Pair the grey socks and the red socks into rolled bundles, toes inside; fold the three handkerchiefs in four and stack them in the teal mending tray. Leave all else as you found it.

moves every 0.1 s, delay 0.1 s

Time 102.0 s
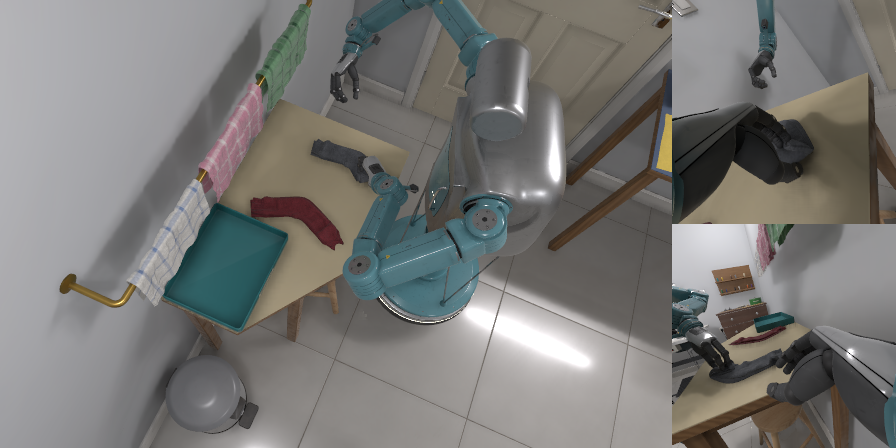C566 R545835505531555423413485454026t515526624i521567625m504567625e600766550 L560849441491597522535524410035t515479624i521428625m504429625e547794341

L499500502505500502500t500496500i500504500m500505500
L498500502505500502500i500504500m500505500
L499501503506500503500t500496500i500504500m500505500
L499501502508500504500t500496500i500504500m500505500
L499501501510500504500t500496500i500504500m500505500
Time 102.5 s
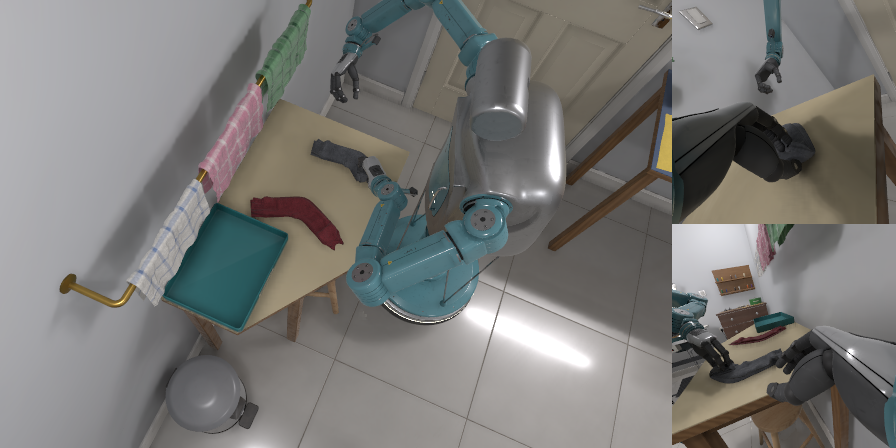C566 R545835505531555423413485454026t515526624i521567625m504567625e600766550 L559849443488594531534534412024t516475624i521434625m504437625e550799338

L499502501511500504500t500496500i500504500m500505500e517517487
L500502502512500505500t499496500i500505500m500505500
L500502502511500505500t499496500i500505500m500505500
L499502501509500504500t500496500i500505500m500505500
L499501501507500503500t500496500i500505500m500506500
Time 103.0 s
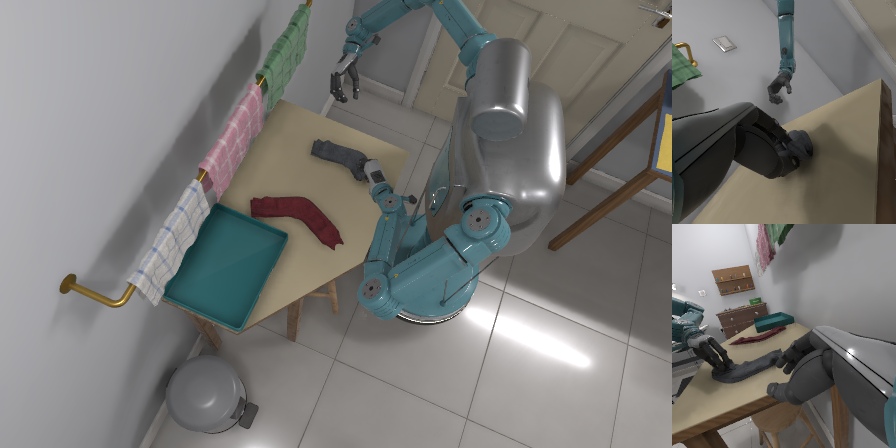C566 R545835505531555423413484454026t515526624i521567625m504567625e600766550 L559849444481585549531552421011t515469624i521440625m504444626e559808331

Lt500496500i500506500m500506500
L500501500502500501500t500495500i500507499m500506499
Lt500494500i500508499m500506499
Lt500498500i500508499
Lt500495499i499505499m501504499
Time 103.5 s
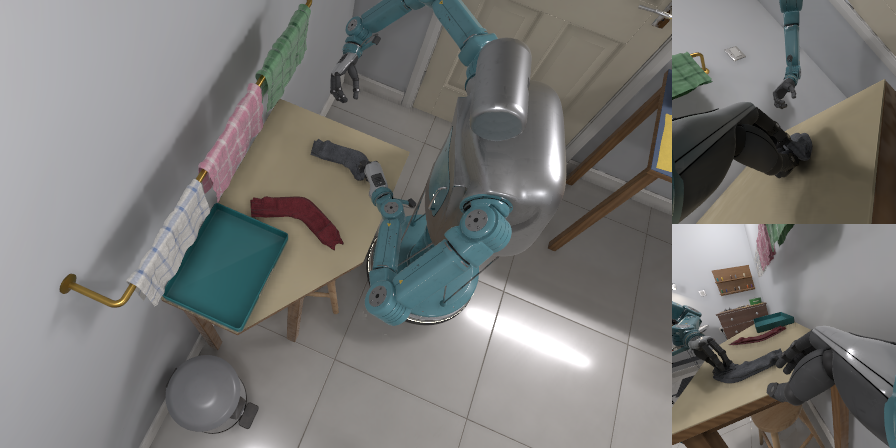C566 R545835505531555423413484454026t515526624i521567625m504567625e600766550 L558849444479581555529559424005t515467625i522445627m504449627e564812329

Lt501490497i499508497m501506497
Lt501485496i499509497m501507497
Lt501484495i499511496m501508496
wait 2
L499496499495500497500m500507496
L498492496490501495500
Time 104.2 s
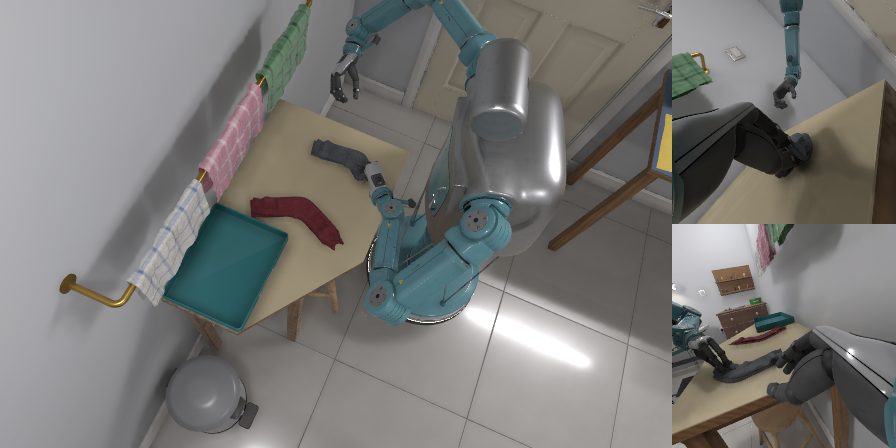C566 R545835505531555423413485454026t515526624i521567625m504567625e600766550 L558849444478581555529559424003t515467625i522447626m505450627e564812329

L498490495488501495500
L499491493488501495500
L500492492488501495500
L499493492488502496500e479468509
L498495492488502496500e481468509
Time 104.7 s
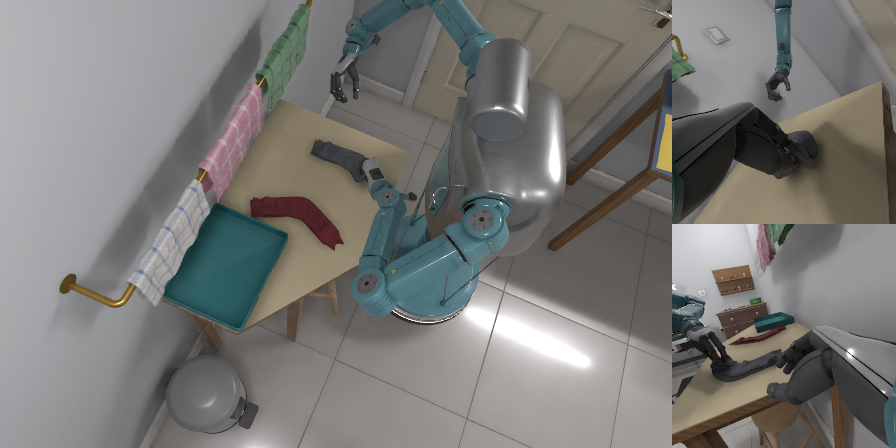C566 R545835505531555423413485454026t515526624i521567625m504567625e600766550 L558845441486591538532540414003t515467625i522447626m504451626e552798332

L498496492488502496500e484469509
L499496492489501495500e487470509
L498496492489501496500e488471509
L497496491489501496500
L498496492488502496500
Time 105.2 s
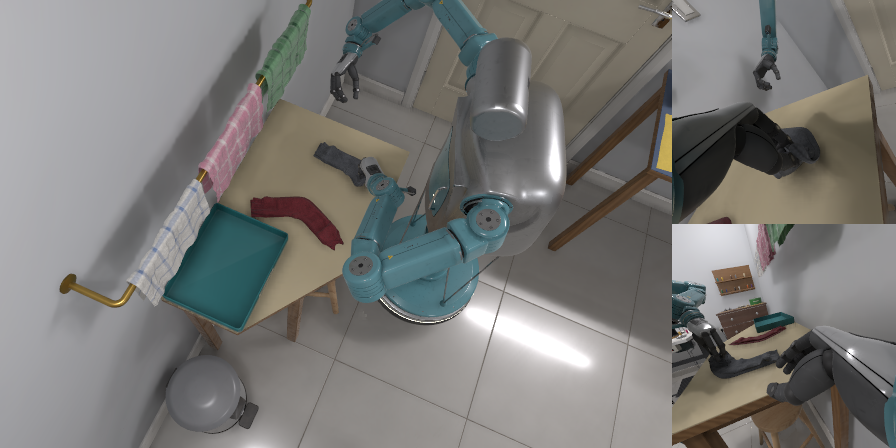C566 R545835505531555423413484454026t515526624i521567625m504567625e600766550 L557843436493598518532520407003t515467625i522448626m504451626e544782337

L498496492488502496500
L498496493489501496500
L499498495
L499500498498500499500
hold
